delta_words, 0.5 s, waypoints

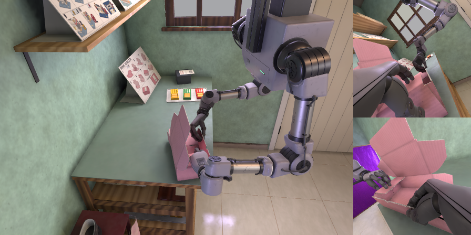R 100 792 916, 27 57 -78, -94 -3 -34, 0, tips 15 40 124, 21 52 125, 5 53 125, -11 53 122, -29 50 110. L 78 779 727, -11 84 53, 17 55 -82, 69, tips 15 -5 124, 24 -89 125, 5 -89 125, -11 -40 66, -27 -37 60. Base. Camera 1653, -2 58 81, 100 4 0

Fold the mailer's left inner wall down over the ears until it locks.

R left 13 near 1 tipaway 2 tipright 12t503525488i499486494m500492497r501494498l500498499 L right 0 tipaway 0 close 1t500501500i500500500m500502500r500500500l500500500 B500500500
